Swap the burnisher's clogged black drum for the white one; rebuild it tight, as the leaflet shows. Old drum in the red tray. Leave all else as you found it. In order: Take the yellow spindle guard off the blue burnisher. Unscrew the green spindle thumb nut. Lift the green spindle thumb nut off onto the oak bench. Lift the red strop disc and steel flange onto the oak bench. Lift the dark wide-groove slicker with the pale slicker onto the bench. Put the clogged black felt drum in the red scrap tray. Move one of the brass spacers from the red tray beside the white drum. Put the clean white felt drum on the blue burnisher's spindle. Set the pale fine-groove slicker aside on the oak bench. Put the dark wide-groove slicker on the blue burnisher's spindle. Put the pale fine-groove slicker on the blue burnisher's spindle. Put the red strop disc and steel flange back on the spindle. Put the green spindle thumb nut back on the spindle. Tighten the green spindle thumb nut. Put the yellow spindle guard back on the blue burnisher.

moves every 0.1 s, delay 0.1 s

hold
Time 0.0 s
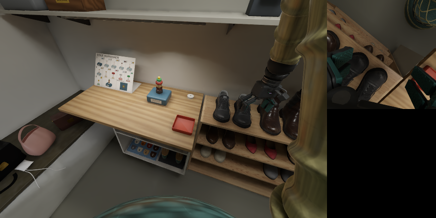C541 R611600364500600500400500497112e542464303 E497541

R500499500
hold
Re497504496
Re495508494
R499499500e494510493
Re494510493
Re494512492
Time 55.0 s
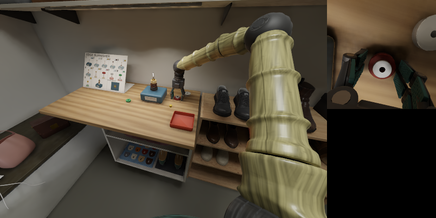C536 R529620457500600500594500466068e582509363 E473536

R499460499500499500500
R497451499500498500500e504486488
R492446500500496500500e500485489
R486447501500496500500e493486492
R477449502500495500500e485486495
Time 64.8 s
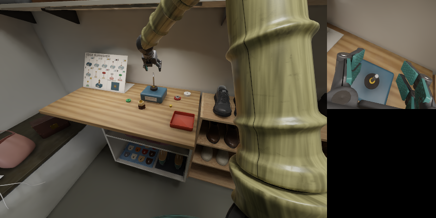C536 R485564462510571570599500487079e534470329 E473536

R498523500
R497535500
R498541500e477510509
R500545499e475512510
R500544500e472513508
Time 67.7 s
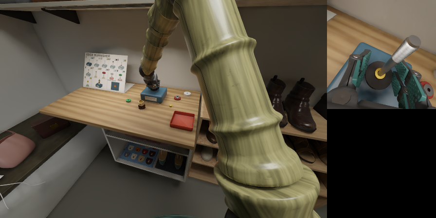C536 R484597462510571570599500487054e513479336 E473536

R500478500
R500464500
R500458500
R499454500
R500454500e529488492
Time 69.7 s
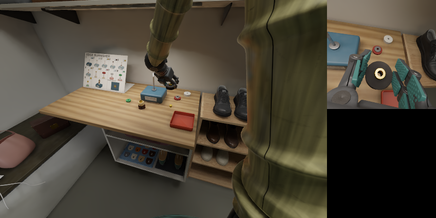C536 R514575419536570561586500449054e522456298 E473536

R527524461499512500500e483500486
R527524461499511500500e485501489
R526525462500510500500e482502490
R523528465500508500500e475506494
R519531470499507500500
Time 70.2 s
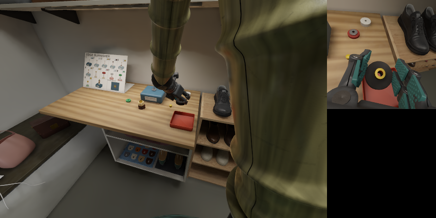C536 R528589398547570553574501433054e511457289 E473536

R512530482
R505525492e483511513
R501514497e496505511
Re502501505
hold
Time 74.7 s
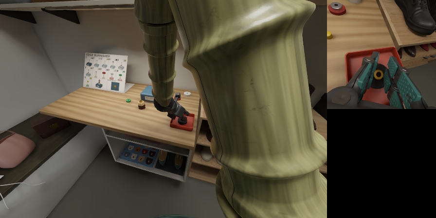C536 R530610390550571550571500429021e502464302 E473536

hold
R500500500500500500492
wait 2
R500492500
R500482500
R501468502500498500500
R502459508500496500500e540480478
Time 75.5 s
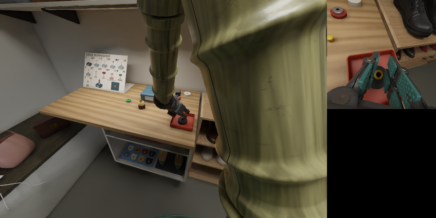C536 R530605390550571550571500430021e505462300 E473536

R505464523500496500500e539486493
R508478538500495500500e529496511
R509492550500494499500e519505525
R510497553501493499500e514509532
R511499554501493500500
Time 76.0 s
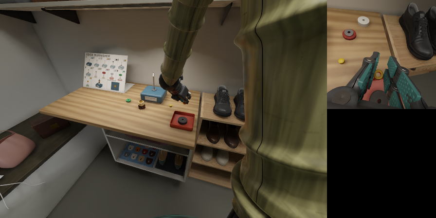C536 R534592408545571554577499437021e523457300 E473536

R511500554501492500500
R511501554501492500500
R510500554501492500500e519514533
R511499555501493500500e523515534
R511500555501493500500e522517533
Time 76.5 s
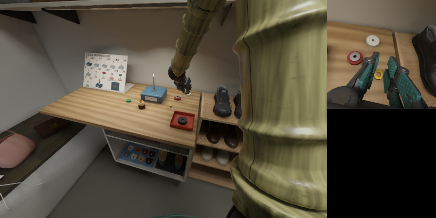C536 R540592438537571560585500447021e533464319 E473536

R510501554501493500500
R510503552501494500500
R508514543501495500500
R506526533
R502530518e490520524
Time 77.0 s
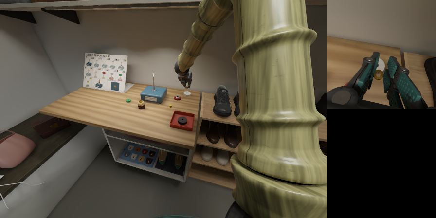C536 R546596464531571563590500456021e544474336 E473536

R499527506e488514516
R499516500e490507508
R499505499e496502502
hold
hold
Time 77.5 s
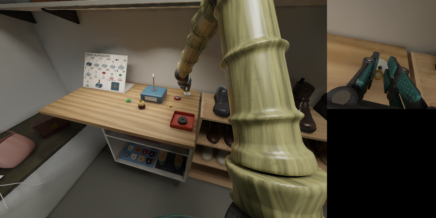C536 R547605467531570564590500456021e540481344 E473536

hold
hold
hold
R499500499
hold
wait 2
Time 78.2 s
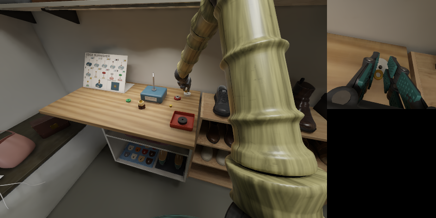C536 R546605467531570564590500456021e539481344 E473536

R505503508
R510507516
R510511515
R506512508
R501507503
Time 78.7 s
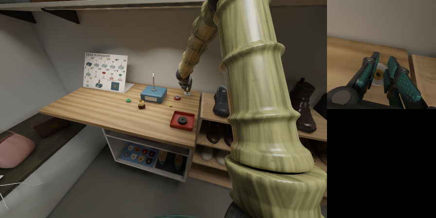C536 R550609471531571563590500456021e541484348 E473536

R499504500500499500510
R500502499500499500506
R501501499500500500500
hold
R499499500500500500540
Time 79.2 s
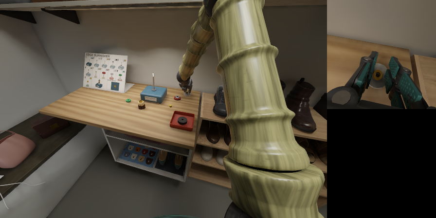C536 R550611472530571564590500457027e540486350 E473536

R500498500500500500540
R500497500500500500540
R499497499500500500529
hold
hold
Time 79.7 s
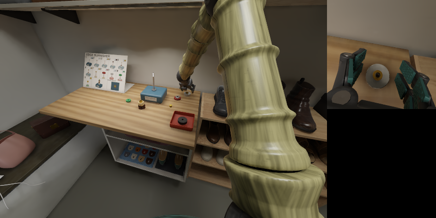C536 R550610473530571564590500457077e540486349 E473536

R500500500
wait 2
R499501500500500500460
R499502500500500500460
R499502500500500500460
R499500500500500500465
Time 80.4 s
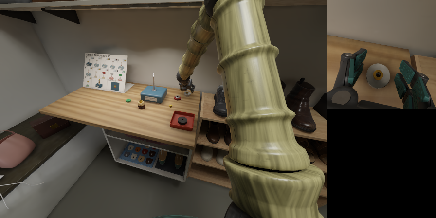C536 R550611473530571564590500457061e540486350 E473536

hold
hold
R500500500500500500488
hold
hold
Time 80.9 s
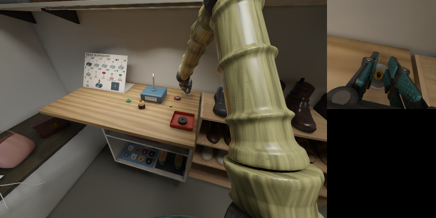C536 R550611473530571564590500457021e540486350 E473536

hold
R500500499500500500492
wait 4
R500498500
R500497500
R501497500
R502498500
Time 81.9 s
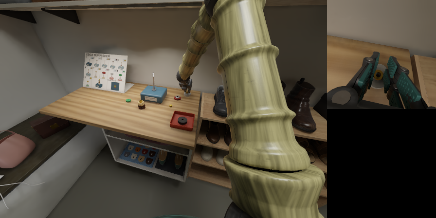C536 R550611473530571564590500457021e540486350 E473536

R502500500
R500502500500500500510
R500502500500500500506
hold
R500499500
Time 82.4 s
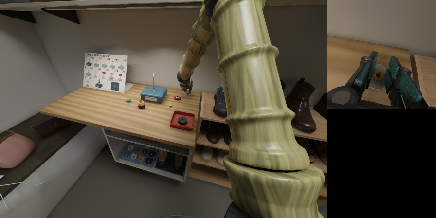C536 R551611473530571564590500457027e541486350 E473536

R499499500500500500540
R499498499500500500540
R500497499500500500540
R500497499500500500524
hold
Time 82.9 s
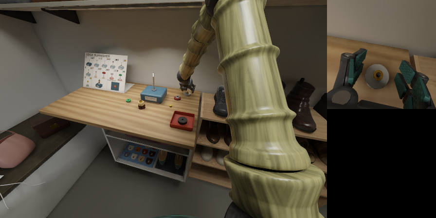C536 R551610473530571564590500457074e541486350 E473536

hold
R500505500500500500490
R499510500
R499513501
R499511501e495507506
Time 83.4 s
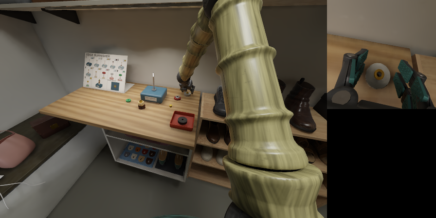C536 R550613473530571564590500457067e540487351 E473536

R500506500e498504504
Re499501501
hold
R499500499500500500493
hold
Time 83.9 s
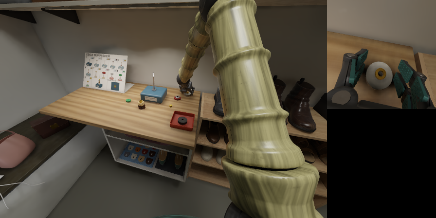C536 R551616473530571564590500457067e538489352 E473536

R500500500
hold
hold
R500499499500500500496
hold
R500499500500500500494
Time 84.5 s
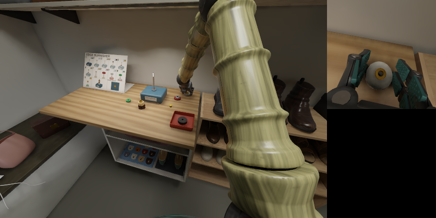C536 R551616473530571564590500457056e538489352 E473536

hold
R499500500500500500493
R499500499500500499504
hold
R500500500500500500500
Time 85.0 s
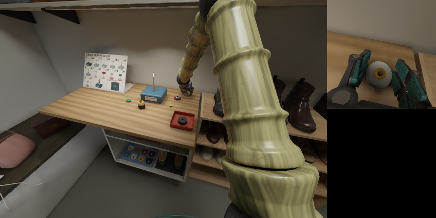C536 R550616473531571564590500457055e538489352 E473536

hold
hold
hold
hold
hold
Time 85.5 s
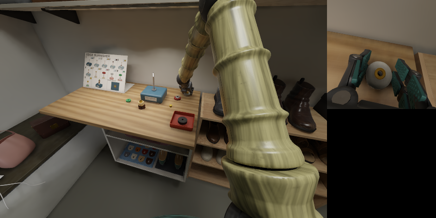C536 R551616473530571564590500457055e538489352 E473536

hold
R500494500
R500485500
R499470499500499500500e517485487
R498456499500497500500e528479481
R494450498500496500500e532478477
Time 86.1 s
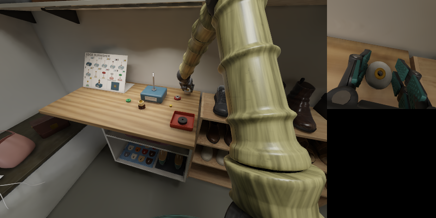C536 R551607473530571564591500458055e541485349 E473536

R488451497500496500500
R476457496500495500500
R465463494500495500500
R459467493500495500500
R457469493500494500500e504491489
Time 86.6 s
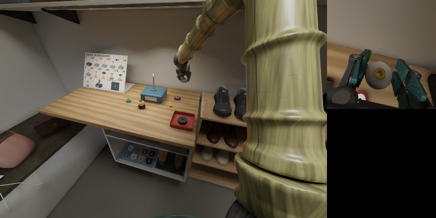C536 R538584471524571566594500466055e552475338 E473536

R457470493500494500500e504492490
R458471493500494501500e500493491
R456472493500494500500
R455473492500494500500
R453478492500494500500
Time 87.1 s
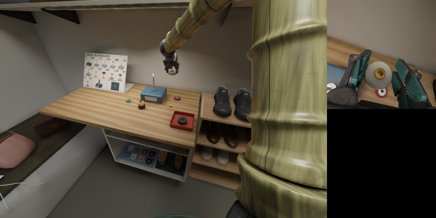C536 R515568467517571568597500476055e551471332 E473536

R451485492500495500500
R450493492500495500500e480500500
R450498491501496500500e478502501
R461500493501497501500e481502501
R472500495
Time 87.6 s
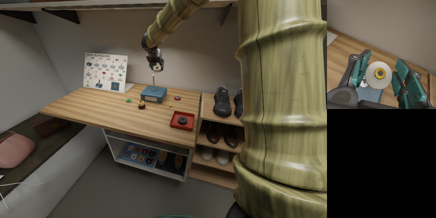C536 R489562463511571570599500485055e541470330 E473536

R486500498500498500500
R496500499
hold
hold
hold
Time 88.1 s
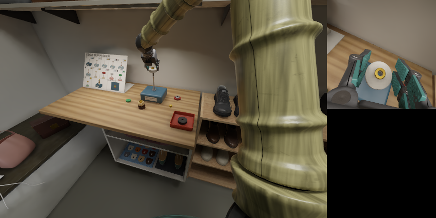C536 R484562462509570570599500487055e537470330 E473536

hold
R500507500
R500515500
R500520500
R500520500
R500515500
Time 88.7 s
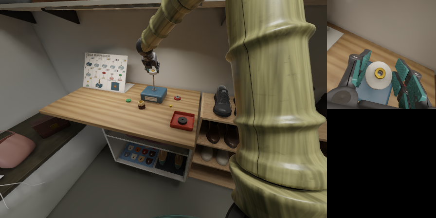C536 R484568462510570570599500487055e535471331 E473536

R500509500
R499504500
hold
hold
hold
